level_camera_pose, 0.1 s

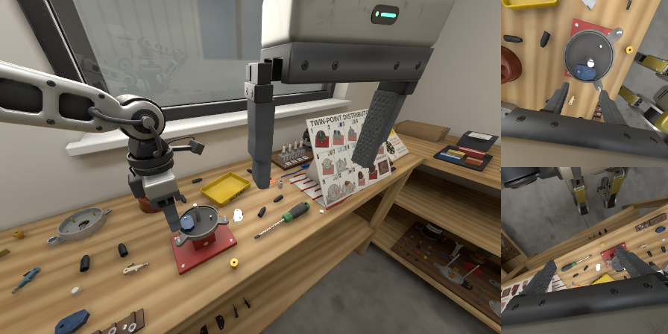R 67 82 146, 0 100 0, -95 0 -31, 110. L -170 275 258, 1 100 0, 54 0 -84, 56. Base. Head -18 31. Camera 413, 0 51 86, 100 0 0
R517521286500600500405500469110 L458569314501600500554500416056 B500500500 E500500

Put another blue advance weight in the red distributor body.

R517520286 L453566310500600500538500408056
